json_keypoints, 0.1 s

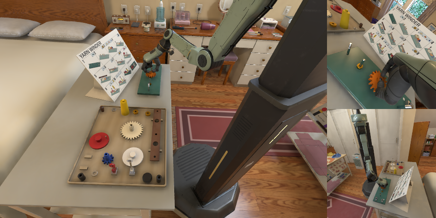R 577 163 54, 0 2 -100, 26 96 2, 6, tips 22 38 129, 24 72 131, 8 54 76, -13 52 67. Base. Camera -282 526 630, 62 -35 -70, -45 -89 5
{"arm": {"points": [576.9, 160.6, 174.4, 573.7, 150.9, 54.2, 580.5, 175.9, 54.8], "thumb": [22.1, 37.7, 129.0], "index": [24.2, 71.8, 131.0], "middle": [8.1, 53.7, 75.6], "ring": [-13.5, 52.0, 67.1]}, "base": [0.0, 0.0, 0.000]}

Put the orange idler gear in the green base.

{"arm": {"points": [576.8, 160.7, 163.3, 574.6, 153.8, 43.2, 579.8, 173.1, 43.6], "thumb": [22.6, 43.4, 126.8], "index": [24.2, 66.7, 128.7], "middle": [8.1, 53.7, 75.5], "ring": [-13.5, 52.1, 67.2]}, "base": [0.1, 0.0, 0.000]}
